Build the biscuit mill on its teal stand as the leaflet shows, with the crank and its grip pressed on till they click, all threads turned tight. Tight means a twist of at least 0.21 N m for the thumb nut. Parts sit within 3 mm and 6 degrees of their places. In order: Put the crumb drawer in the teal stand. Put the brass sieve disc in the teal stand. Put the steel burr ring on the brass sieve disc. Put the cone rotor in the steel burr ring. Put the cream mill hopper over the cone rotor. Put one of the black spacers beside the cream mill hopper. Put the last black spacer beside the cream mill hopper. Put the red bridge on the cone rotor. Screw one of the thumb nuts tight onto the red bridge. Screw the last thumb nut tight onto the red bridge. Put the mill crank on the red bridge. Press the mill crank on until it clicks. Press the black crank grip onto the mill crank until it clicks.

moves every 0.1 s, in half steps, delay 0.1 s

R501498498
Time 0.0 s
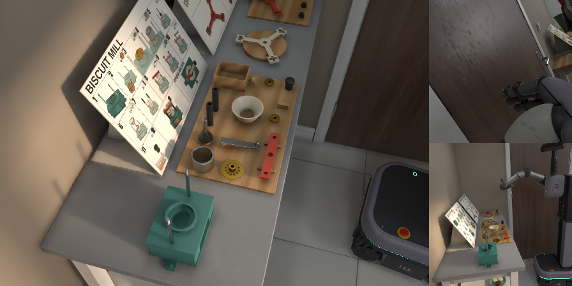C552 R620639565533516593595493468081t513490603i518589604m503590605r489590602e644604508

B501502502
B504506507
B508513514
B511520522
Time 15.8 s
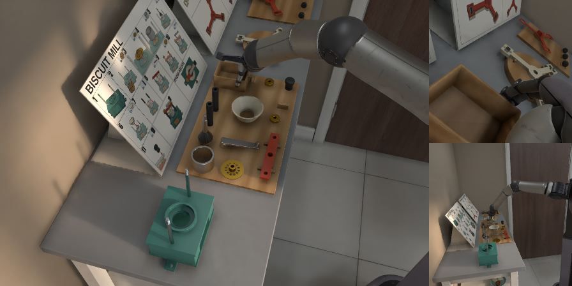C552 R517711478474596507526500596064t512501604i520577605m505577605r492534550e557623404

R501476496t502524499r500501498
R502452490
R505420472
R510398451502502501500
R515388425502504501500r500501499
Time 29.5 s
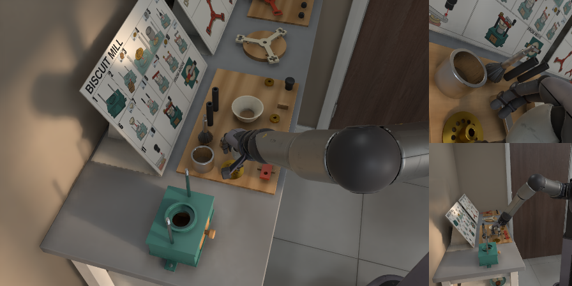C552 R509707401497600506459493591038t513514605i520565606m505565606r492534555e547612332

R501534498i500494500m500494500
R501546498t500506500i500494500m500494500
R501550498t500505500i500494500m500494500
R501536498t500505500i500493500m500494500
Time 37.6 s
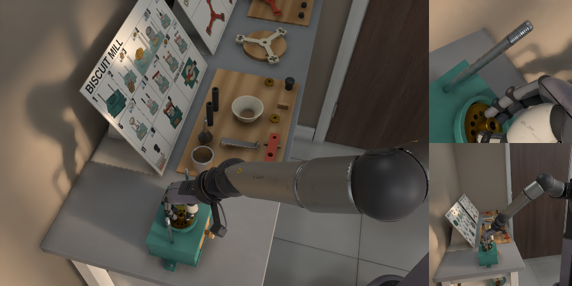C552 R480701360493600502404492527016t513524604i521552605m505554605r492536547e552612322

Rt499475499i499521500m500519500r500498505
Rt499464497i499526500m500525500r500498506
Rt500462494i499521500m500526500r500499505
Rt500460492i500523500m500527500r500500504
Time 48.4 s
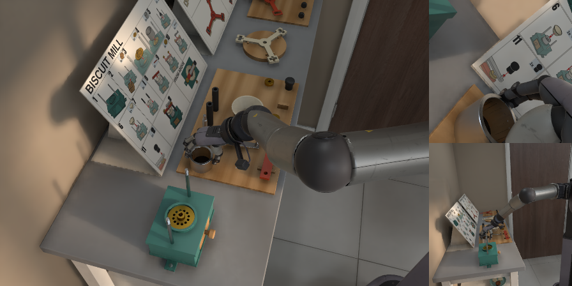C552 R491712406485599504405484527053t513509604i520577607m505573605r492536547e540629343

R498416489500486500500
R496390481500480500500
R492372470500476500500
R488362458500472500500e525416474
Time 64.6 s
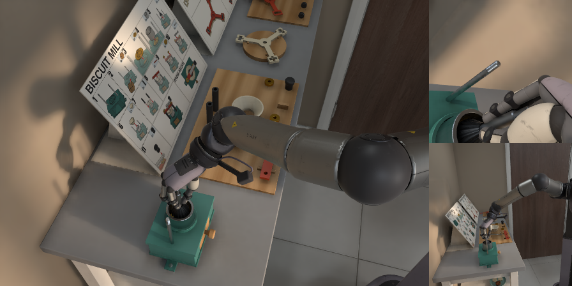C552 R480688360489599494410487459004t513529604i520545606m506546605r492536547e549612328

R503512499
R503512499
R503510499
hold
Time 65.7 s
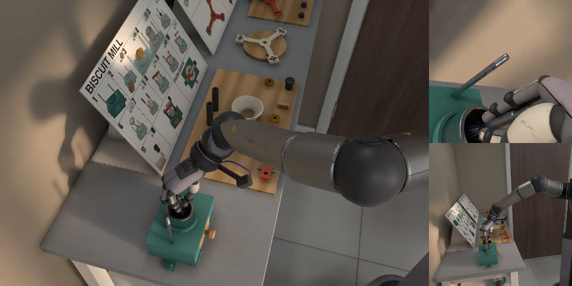C552 R480691360489599494410487459006t513527604i520545606m506547606r492537546e548613328

Rt500497500i499504500m500504500
Rt500493500i500513500m500509500r500499502
Rt500485500i500519499m500516500r500499504
Rt500486500i500519499m500517500r500499504
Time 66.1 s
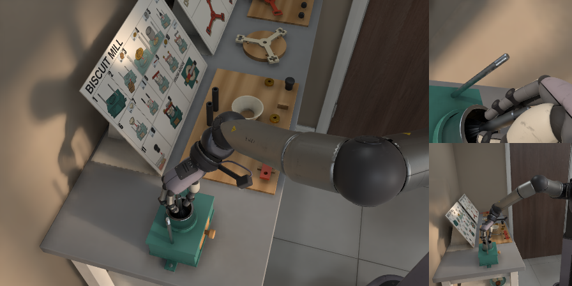C552 R480691360489599494410487459023t513521604i520556606m506556606r492536548e548613328

Rt500491500i500512499r500499505
Rt500496500i500505500m499505500r500499504
Rr500499504
Rr500499503
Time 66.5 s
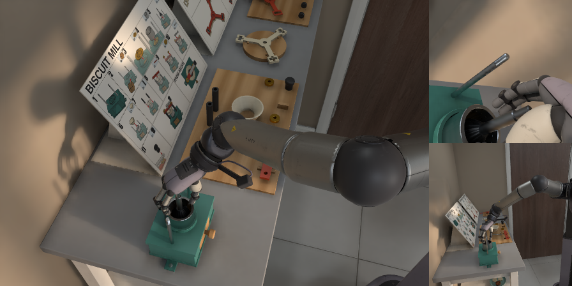C552 R480691360489599494410487459044t513511604i520568605m505568606r492534553e548613328

hold
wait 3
R504486498
R504466498
R504438501499502502500
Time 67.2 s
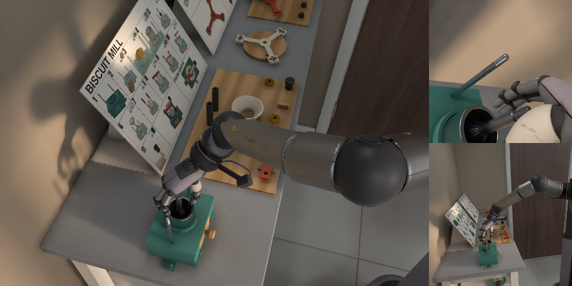C552 R480689360489599494410487459045t513511604i520568605m505568606r492534555e549612328

R507410507499508504500
R519402525500518507500
R537414552499530512500e530448489
R553440581497540515500e521464495
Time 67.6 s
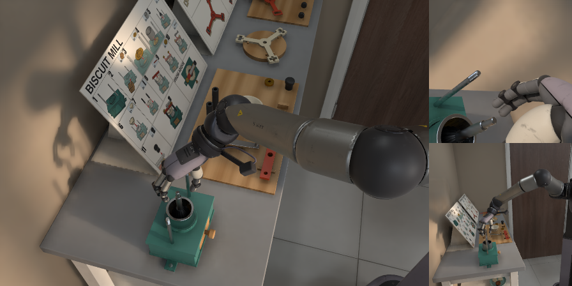C552 R482676363486599494407484466044t513511604i520568605m505568606r492534555e553604326

R564472598497544518500e509478504
R568500608499546519500e496494512
R572518611502548518500
R572532611502548518500
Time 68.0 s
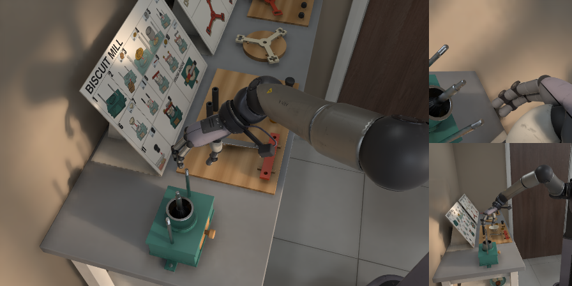C552 R491674379475597498404475489044t513511604i520568605m505568606r492534555e553602328

R573540609502548518500
R571546608504548519500
R570550607505548518500e463548540
R570552607506548519500e461554541
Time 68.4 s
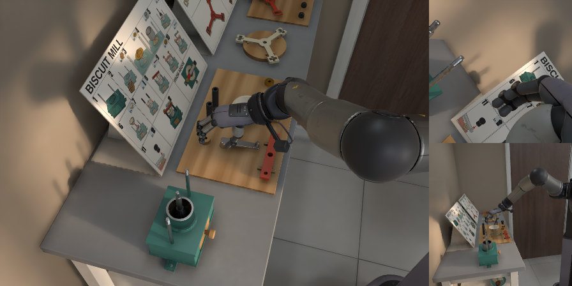C552 R501681396466594506407465513044t513511604i520568605m505568606r492534555e549606333

R570554607506548519500e461562549
R569556604506548519500e463566557
R569556604507548517500e467568562
R567558603509546518500e470570564
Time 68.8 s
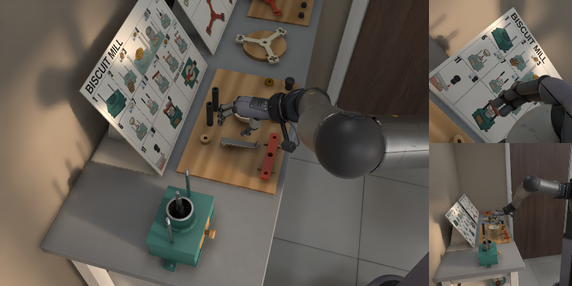C552 R511689413460590518417456534044t513511604i520568605m505568606r492534555e543616341

R567560603509546518500e473572567
R564558601510546517500
R562554597510544517500
R556548585510540514500
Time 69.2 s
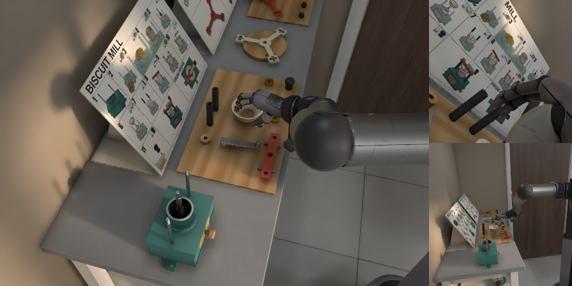C552 R521698429458585532432447550044t513511604i520568605m505568606r492534555e539627352

R547538569509532511500
R533524547507524507500
R521512526
R509504511
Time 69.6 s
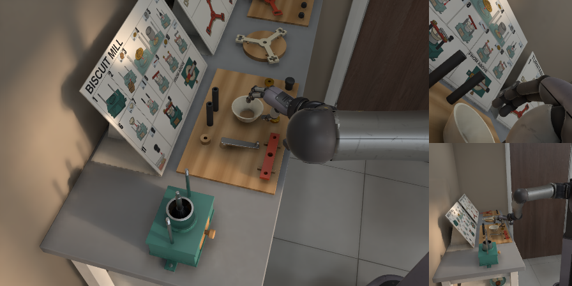C552 R527703439459581542443442557044t513511604i520568605m505568606r492534555e539632358

hold
hold
hold
R501516498t500504500i500496500m500495500
R501534498499498502500t500505500i500495500
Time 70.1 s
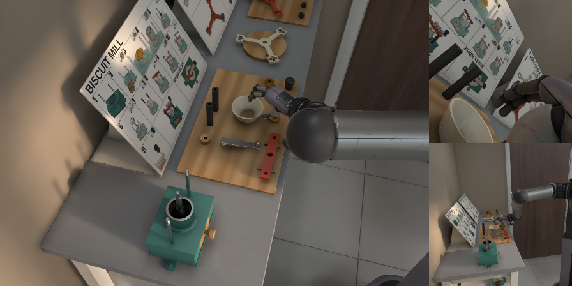C552 R527704439459581542444441558043t513511604i520568605m505567606r492534555e539633359

R501548498t500505500m500494500
R501550498t500504500i500495500m500494500
R501538498t500504500i500495500m500494500
Rt500504500i500495500m500494500
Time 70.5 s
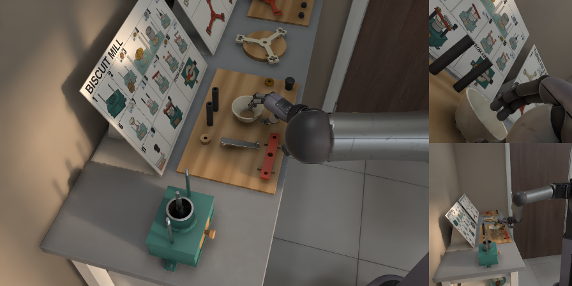C552 R527711439458581542443441558031t513517604i520561605m505559606r492534555e539638361

Rt500504500i500495500m500494500
Rt500504500i500495500m500494500
Rt500504500i500495500m500494500
Rt500504500i500495500m500494500
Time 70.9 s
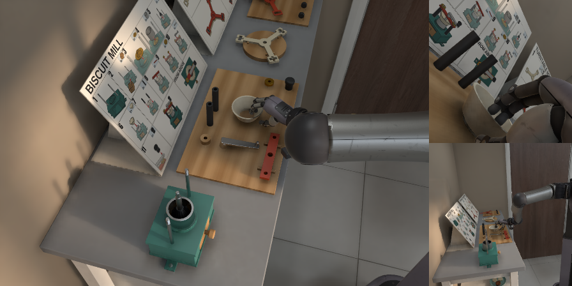C552 R527712439458581542443441558020t513521605i520555605m505552606r492534555e539639362

Rt500505500i500494500m500494500
Rt499505500i500494500m500494500
Rt499505500i500494500m500494500
Rt500505500i500494500m500499499
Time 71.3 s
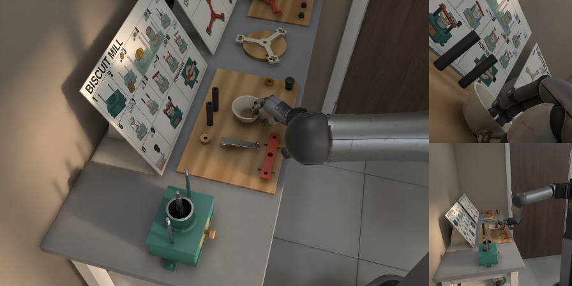C552 R527712439458581542443441558008t513526605i520549606m505546606r492534555e539639362

Rt500505500i500494500
Rt500505500i500494499
Rt500505500i500498499
Rt500505498i499496498m500497499
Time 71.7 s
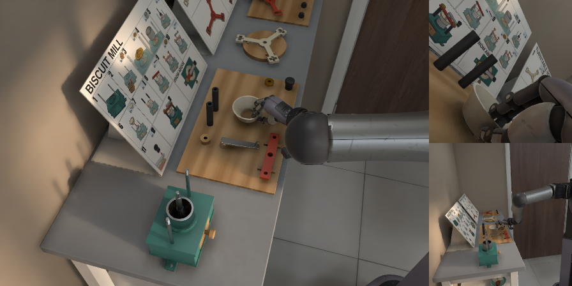C552 R527712439458581542443441558003t512530605i520544606m505547605r492534555e539639362

Rt501510496i498494498m500494498r500500498
Rt502514494i498491497m499492496
Rt502512495i498493497m499494497r500500497
Rt502509497i499494498m500495498
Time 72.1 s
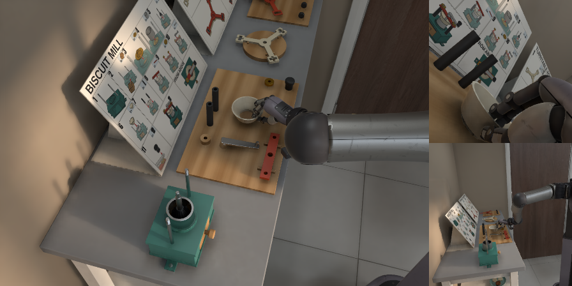C552 R527712439458581542443441558001t512531604i520544606m505545605r492534553e539639362

Rm500496498r500500498
Ri499495498r500500498
R502496497r500500498
R501480488503500502500
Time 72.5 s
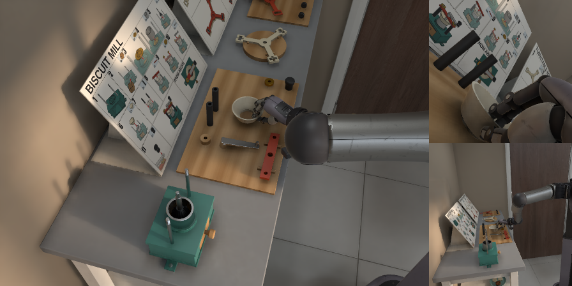C552 R527712439458581542443441558001t513531604i520544606m505545605r492534551e539639362

R497460473505500503500r500500498
R492440445509502508500
R484426418513502514500
R479420393516502516500t501511497i498494498m500495498r500501498e509436396
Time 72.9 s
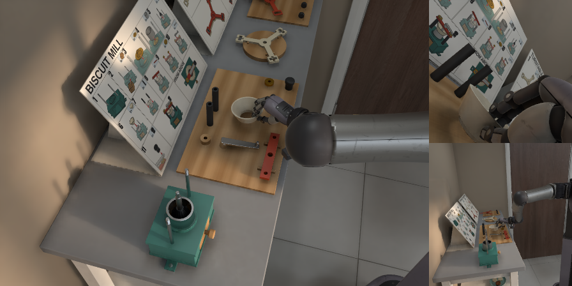C552 R526705433456578545446437556001t513531604i520544606m505545605r492534549e539633355

R474416380517502517500t501512495i498493497m500494497
R471416373519500515500t502514495i498492497
R469416373517500514500t502513495r500501499
R464420373514498512500m499493496
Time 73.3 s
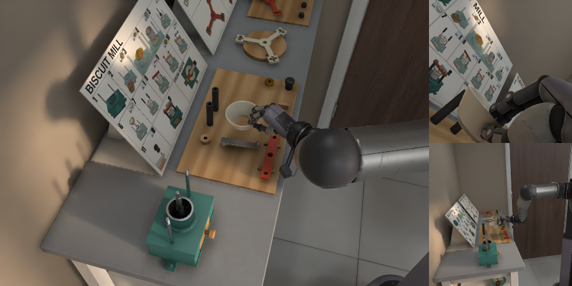C552 R521693414450570551452428550001t513531604i520544606m506545605r492535547e542622338

R460422372510498510500
R454424373505496506500
R450426373504494505500
R444428374500492500500
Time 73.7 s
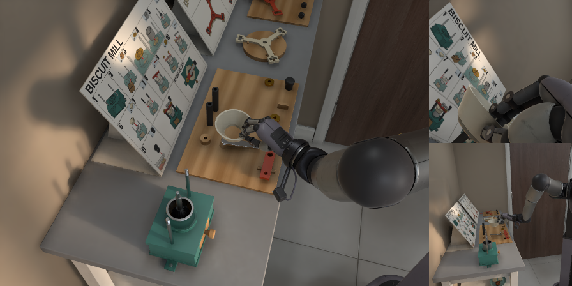C552 R514681395447566553454425547001t513531604i520544606m505545605r492535547e553608323

R440430376497490498500e579410463
R432434377495488494500e572410487
R426438378493486493500e559412514
R419448378491484489500e544426528
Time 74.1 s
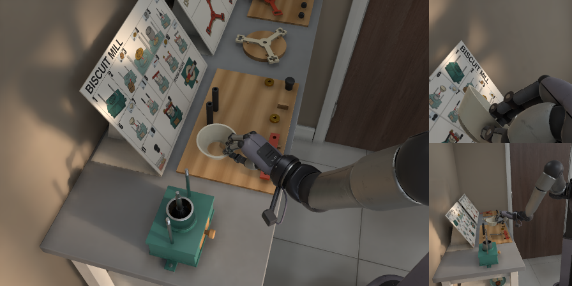C552 R503671376445568549450427546001t513531604i520544606m505545605r492535547e564594319

R417460381489484488500e531446526
R420490391489484485500
R431522406489484485500
R452554435491488489500
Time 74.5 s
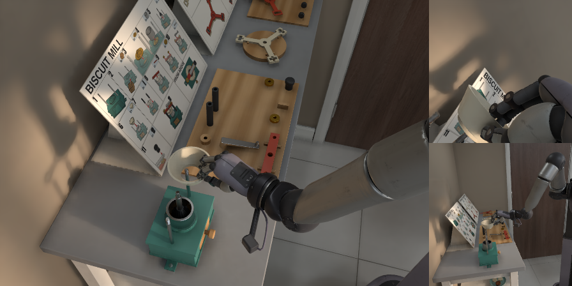C552 R491669359447574541441433545001t513531604i520544606m505545605r492535547e567589322

R475576463
R491580484
R499572494
R502548497
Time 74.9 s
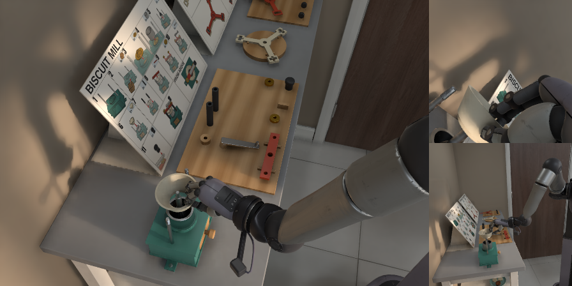C552 R487680354448577537437436545001t513531604i520544606m505545605r492535547e561597321

hold
hold
R504502501
hold
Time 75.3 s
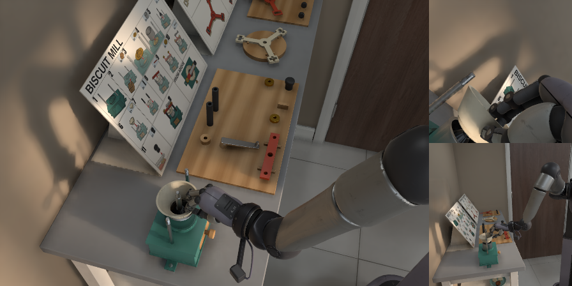C552 R488684354448577537438436545001t513531604i520544606m505545605r492535547e559599321

hold
hold
R503500502502498504500
R505504503503498509500
R504506505504496512500
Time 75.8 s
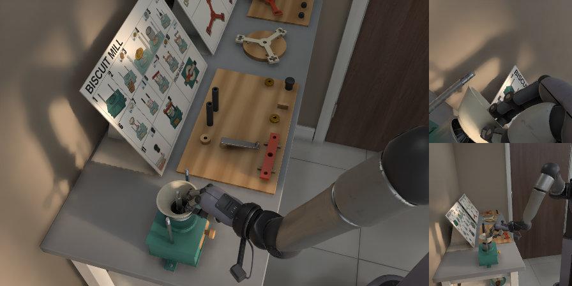C552 R488684354447576537438435544001t513531604i520544606m505545605r492535547e559600321

R504508505505496513500
R505508503
R503508502
R503510499
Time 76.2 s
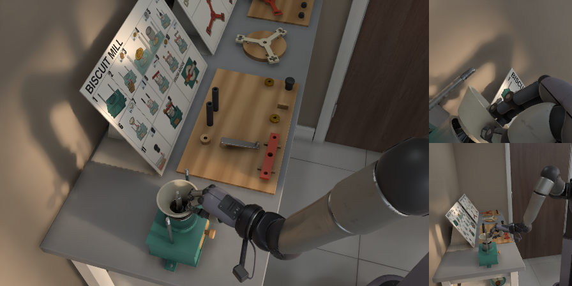C552 R488686355442572538441431542001t513531604i520544606m505545605r492535547e558604319

R503510499
R503510499
R503510499
R503510499
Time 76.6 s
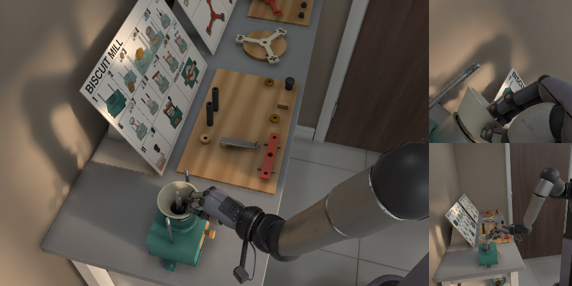C552 R488687355442572538441431542001t513531604i520544606m505545605r492535547e557605319

R503510499
hold
Rt503513495m499493496r500501500
hold
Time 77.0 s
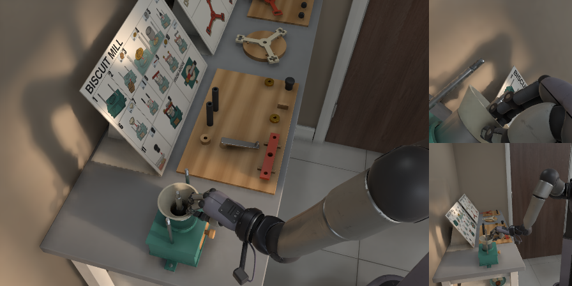C552 R488689355442572538441431542001t513531604i520544606m505545605r492536547e556607319

hold
Rt502509497i498494497m500494497
Rt501503499i499498499m500498499
Rt500499500i500501500m500501500
Rt500498500i500502500m500502500
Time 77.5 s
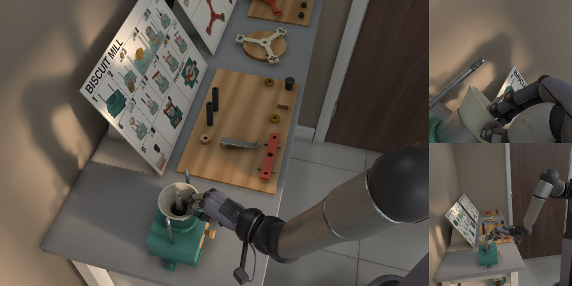C552 R488689355442572538441431542002t513531604i520545606m505546605r492536547e556607319

Rt500497500i500503500m500503500
Rt500496500i500504500m500504500
Rt500488501i500515500m500513500r500498504
Rt500485501i500518500m500516500r500497505
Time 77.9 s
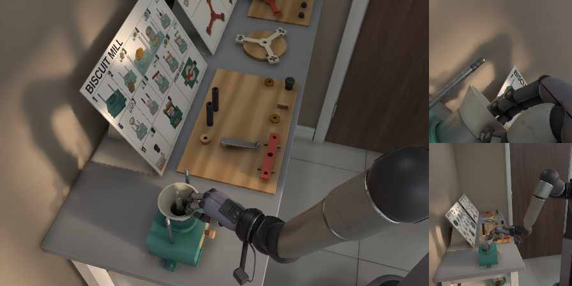C552 R488689355442572538441431542013t513526604i520550606m505552605r492536547e556607319

Rt500488500r500498506
Ri500507500r500499505
hold
Rr500500502
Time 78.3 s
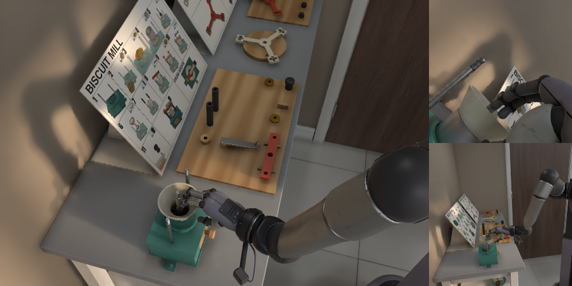C552 R488689355442572538441431542038t512514604i520565606m505565605r492534554e556607319

Rr500500501
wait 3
R504496498
R513482492
R523468492
R531452514495502494500
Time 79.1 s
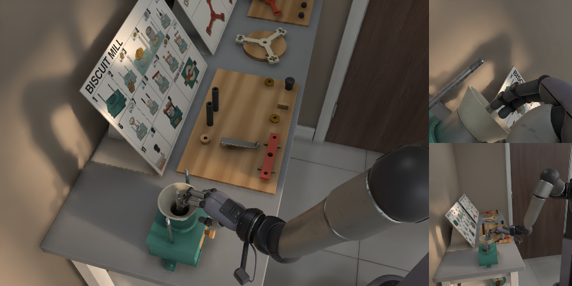C552 R489687355442572538441431542038t512514604i520565606m505565605r492534555e557605319

R537446548489504485500
R542456587483506476500
R542472615479506471500
R538488631477506470500
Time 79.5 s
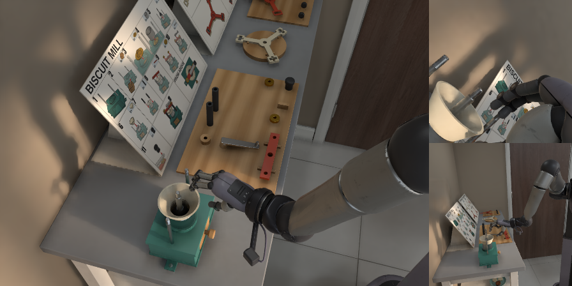C552 R495681365450580534436440548038t512514604i520565606m505565605r492534555e560593326

R531500638479506471500
R521508641481504472500
R513514643484504474500
R504518642486502478500
